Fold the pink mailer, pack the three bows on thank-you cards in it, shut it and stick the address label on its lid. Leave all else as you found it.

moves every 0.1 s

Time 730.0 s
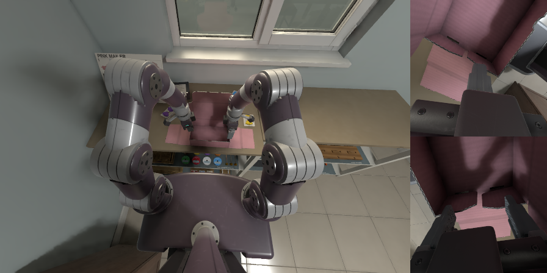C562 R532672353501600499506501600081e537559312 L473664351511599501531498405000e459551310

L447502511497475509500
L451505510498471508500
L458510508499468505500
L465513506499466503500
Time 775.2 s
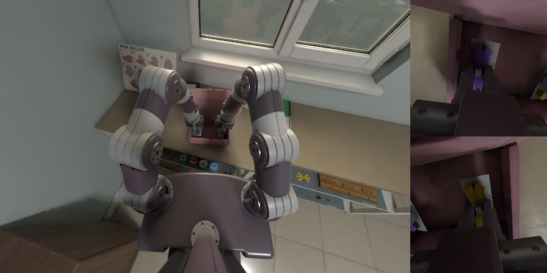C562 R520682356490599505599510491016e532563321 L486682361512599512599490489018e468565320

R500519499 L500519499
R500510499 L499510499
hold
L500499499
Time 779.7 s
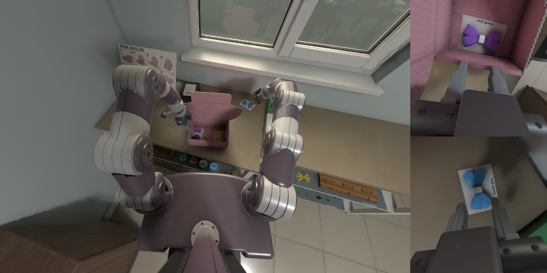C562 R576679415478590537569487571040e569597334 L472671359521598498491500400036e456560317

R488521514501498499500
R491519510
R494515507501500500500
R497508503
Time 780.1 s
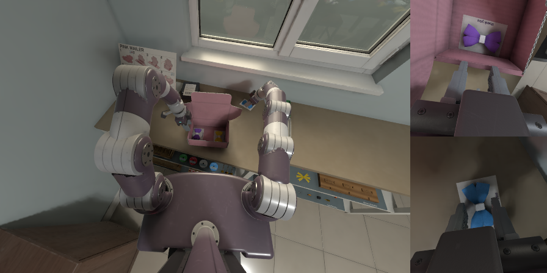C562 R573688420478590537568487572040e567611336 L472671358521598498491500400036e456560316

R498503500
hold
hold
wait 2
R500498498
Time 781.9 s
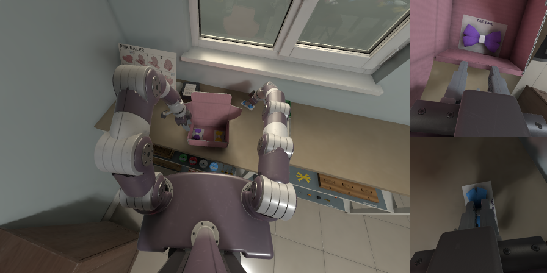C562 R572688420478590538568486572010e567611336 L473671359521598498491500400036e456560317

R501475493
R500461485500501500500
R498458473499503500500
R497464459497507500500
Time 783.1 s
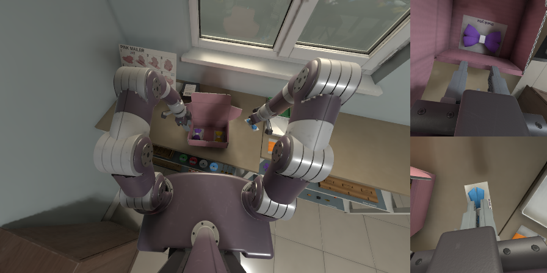C562 R561664360492594532593495537008e558551307 L472672359521598498491500400036e456561317

R451498458494514501500
R454499470495511501500
R469500483497507501500e486495497 Le500498504
R481500491498504501500
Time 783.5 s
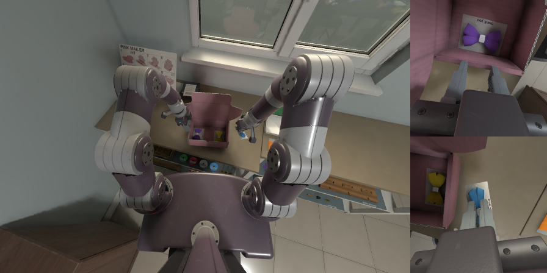C562 R546664350496596528597497524008e547546303 L473672359521598498491500400036e456561317

R485500494498503501500
R485499495499503501500
R485499494499504501500
R485499494499504500500
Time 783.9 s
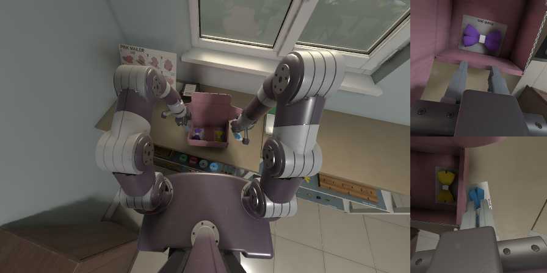C562 R539664347497596526598498518008e543545303 L473672359521598498491500400036e456561318

R485499494499503500500
R482498497498503501500
R476498501498505501500e486504497 Le500501501
R471498506498506500500e483506494
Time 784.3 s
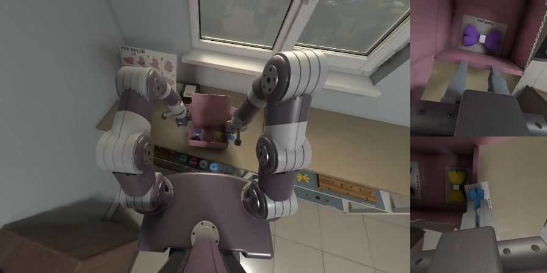C562 R532666347498597526599499514008e538545306 L473673359521598498491500400036e456561318

R464497505497508500500
R447492506494511502500
R430493508492513504500
R421498510491514505500
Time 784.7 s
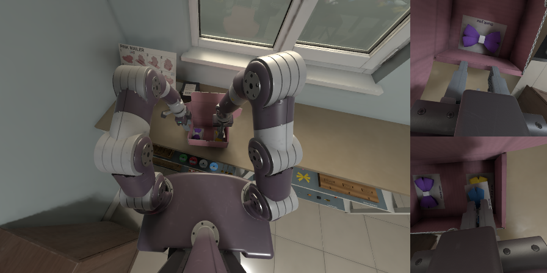C562 R513662352502598521600499498008e528547305 L472671359521598498491500400036e456560317

R436500512494511503500
R466500509497507502500
R488499503
hold
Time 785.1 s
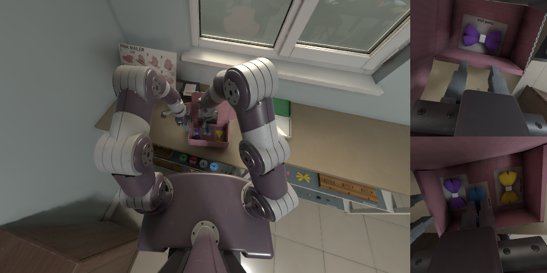C562 R501663355502598518599499490008e519552307 L473671359521598498491500400036e456560317

hold
R501500500
hold
R501504500501500501500
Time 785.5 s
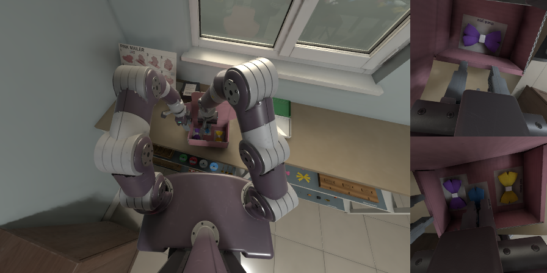C562 R501663356502598518599500490008e520552307 L473671359521598498491500400036e456560317

R502517500505500500500
R502528500508500499500
R500531499509500499500
R499530498508500500500
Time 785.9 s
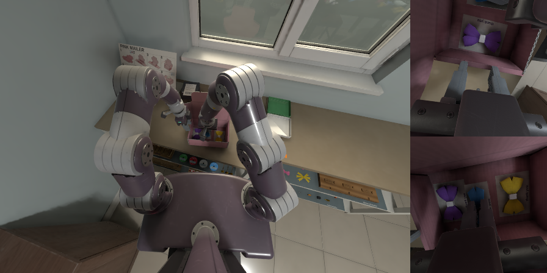C562 R501675356503596528599499490008e516557311 L473671359521598498491500400036e456560317

R498525497506500501500
R499520497504500501500e493516506
R500516498e494513507 Le500499503
R500512499e496510507
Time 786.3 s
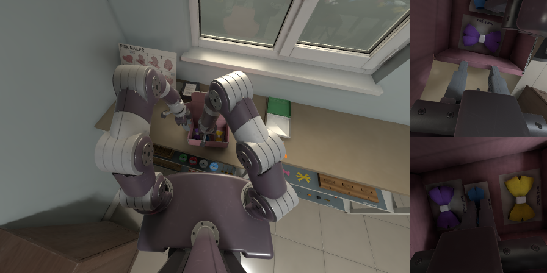C562 R501684355503595532599500490008e512564314 L473671359521598498491500400036e456560317

R500506499e497506503
Re500502501
Re500500500
Re500500501
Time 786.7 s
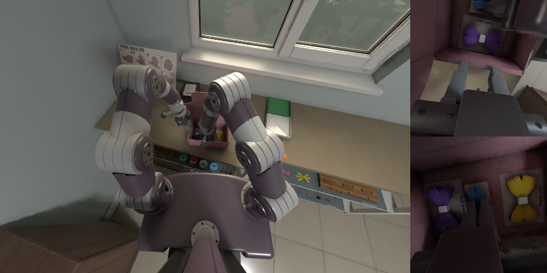C562 R501685355503595532599501490008e512565315 L473671359521598498491500400036e456560317

Re500501501
hold
hold
R501499499500500500528 L499499496500501500540
R501498499 L498499493500501500540
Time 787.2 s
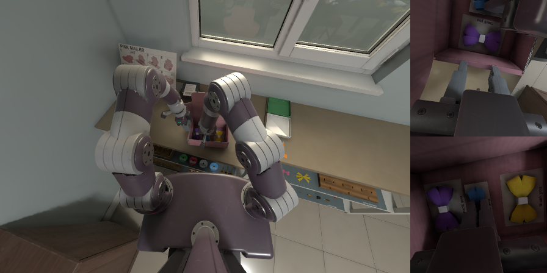C562 R501685355503595532599501490008e512565315 L473671359521598498491500400037e456560317

R502493500501498504500 L498499494500500500528
R503487499503495508500 L498499496
R505485497503494510500 L499499496
R506485496502494510500 L499499495
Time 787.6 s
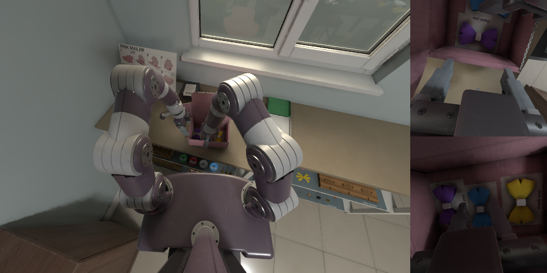C562 R501681355491593535599511496036e519563309 L471671356521598498490500400078e455559316

R508485494502493509500 L499499496
R512475491503485506500e538506451 L499501497e500500501
R518463489503476502500e521500474 L499503496e500502501
R523468490502470497500 L499505497
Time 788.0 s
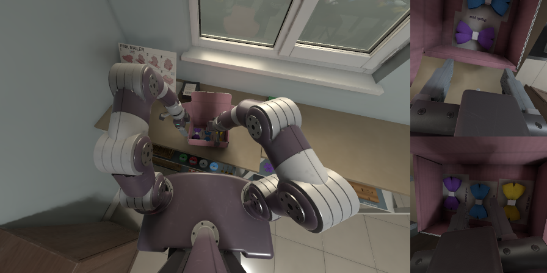C562 R506669353475590535596519518036e534562292 L471671355521598498490500400078e455559316

R527480491500468494500 L499506500
R529491491499467492500e514493502 L500507499
R529497493499467490500e510490514 L500509499e501502503
R529500494499468490500e509491517 L500510499e501507502
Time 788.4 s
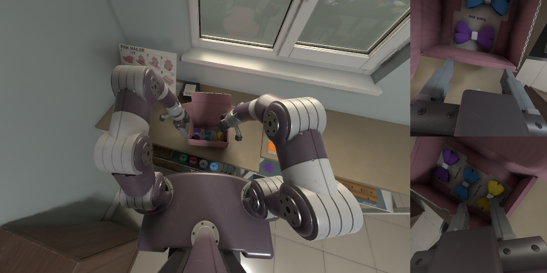C562 R518664350470593522578510562036e541559291 L470674356521598497490500400079e455561318

R529501493498468490500e505497510 Le501506501
R529501493498468490500e508499509 Le502505501
R528500494499469491500
R518501496499480494500
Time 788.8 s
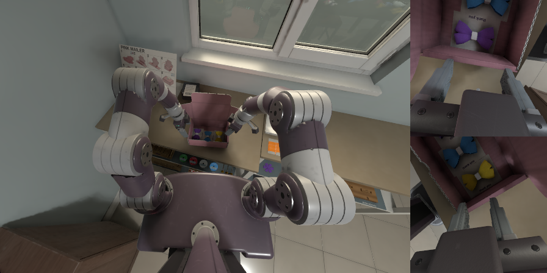C562 R531664348476597508542503591036e545559295 L470674356522597497490499400079e454562318

R507501499499492497500
hold
hold
hold
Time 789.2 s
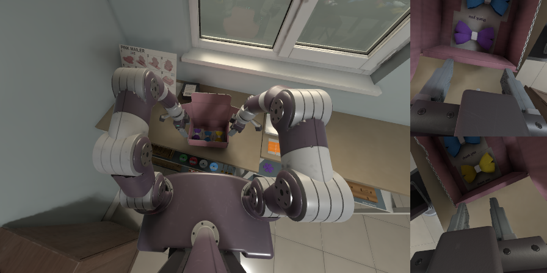C562 R532665347477597506536503593036e545559296 L470674356522597497490499400079e454562318

hold
hold
R499501502
hold
hold
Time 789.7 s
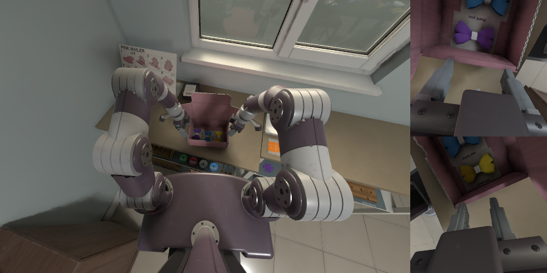C562 R532665348478597506536503593036e545559296 L470674356522597497490499400079e454562318

hold
R521503506503490510540
R540507514506482520540
R541507525507484520540
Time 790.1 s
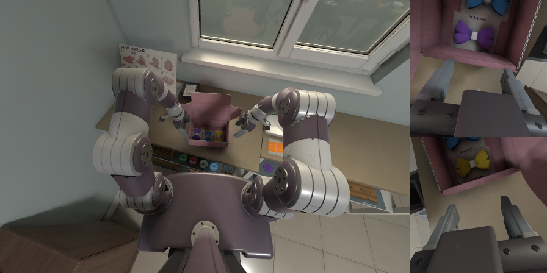C562 R543667351459591506519503598076e553564300 L471674356522597497490499400079e454562318

R530506533505488514500
R506502531503493507500
R485499522
R481498503
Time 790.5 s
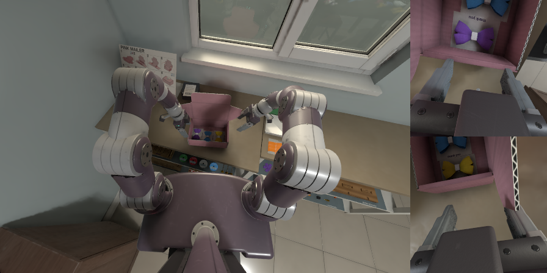C562 R544667362450586505510501599078e559572309 L470674356522597497490499400079e454562317

R486499486501501499500
R484500477502501495500
R478501476503501491500
R471501481506501488500 L501509499501501501500
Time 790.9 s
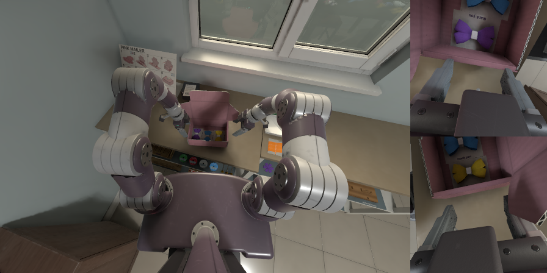C562 R537667353458590510513495599077e554567302 L470674356521598497491499400079e454562318

R467500489510502487500
R469500500511502486500
R473500509510502486500
R479500518508502486500
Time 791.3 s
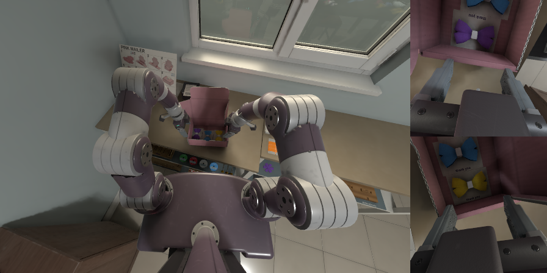C562 R525668354479595525514477596077e543561294 L470674356521598497491500400079e454562318

R483500523506502488500
R487500521504501493500
R491499516502500497500
R496499510
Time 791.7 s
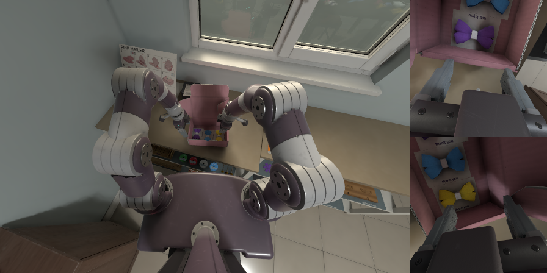C562 R521668361490595529512472595077e536560301 L470674356522598497491499400079e455562318

R499499505
hold
hold
hold
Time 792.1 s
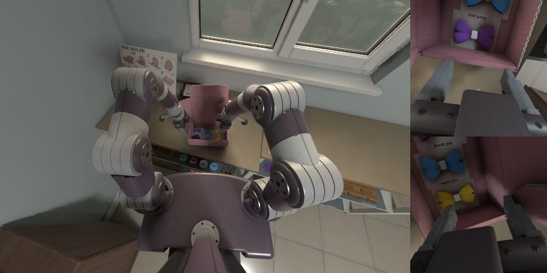C562 R521669362489595529512472595077e536560302 L470674356522598497491499400079e455562318

R501498504501498500500
R501498507501497500500
R501498506501498500500
R501499503501499500500
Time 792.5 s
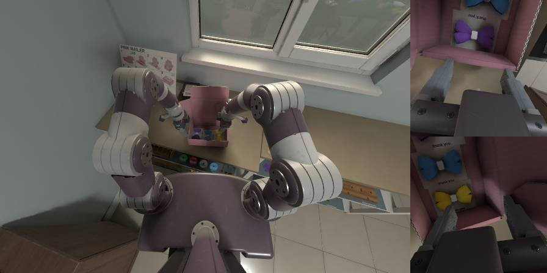C562 R520668363489595529509472596077e536560303 L470674356522598498491499400079e454562318

hold
hold
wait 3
R501499499500500501500
R506498492500500503500
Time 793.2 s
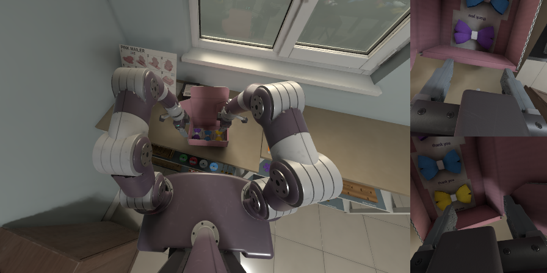C562 R520668363488595529509472595077e536560302 L470674356522598497491499400079e454562318

R509497482498499504500
R506490467495499504500
R502484457492499505500
R511489462487498505500e511485487 Le502505502
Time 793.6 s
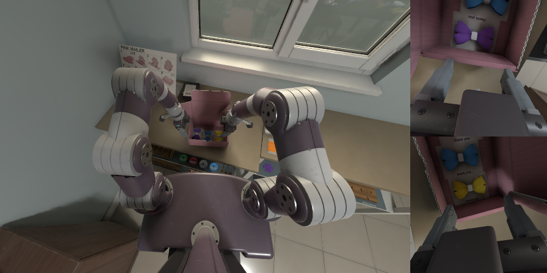C562 R523664351482595524509478597078e540556293 L470674356522598497491500400078e454562318

R524499476484498505500e515495508 Le502505501
R530512498485498502500
R528521513488499499500
R514523516492500498500
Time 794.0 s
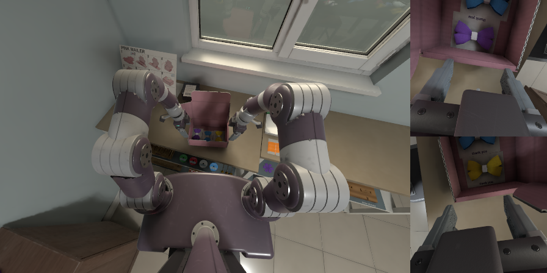C562 R532667347478597506507496600078e545559301 L470675356522598498491500400078e454563317

R500520512497500499500
R495515506
R497512501
R499510499
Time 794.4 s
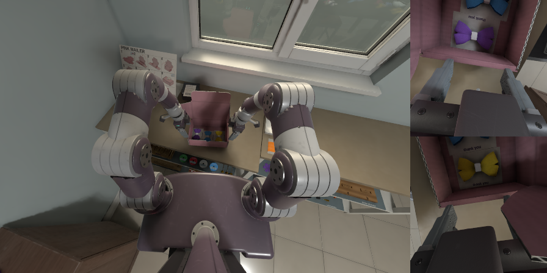C562 R533675351479598501507500600078e545564307 L470675356522597497490500400078e454563317

R500510499
R500510499
hold
hold
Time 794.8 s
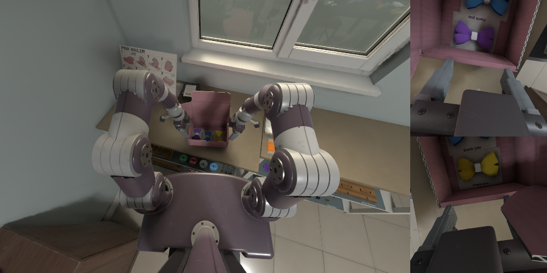C561 R534675352478597501507500600078e546565308 L471675356522597498491500400078e454563318

L495497501501501500500
L488485505500501496500
L473481514499500485500
L463485523498499476500
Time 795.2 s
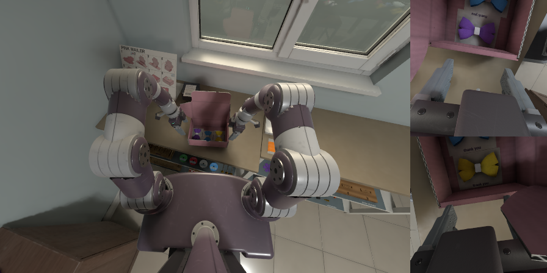C562 R534675352477597501507500600078e546565308 L465670359532595496490500400078e448562317

L472494535499499480500
L490498542500500490500
L511498526
L524497504
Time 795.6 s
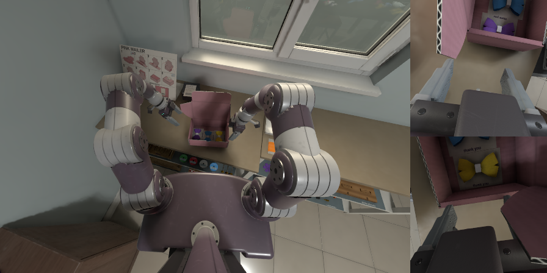C562 R534675351478597501507500600078e546565307 L460668372550587495491500400078e440571325

L519498488
L510500480501499501500
L511500476503499505500
L518500475506499509500
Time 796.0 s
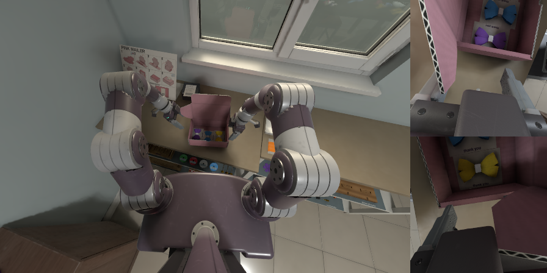C562 R534675351478597501507500600078e546565307 L466668365547588499492502400079e444565320

L526500478510498510500
L529500485512498510500
L528501495512498511500
L526501505512498512500
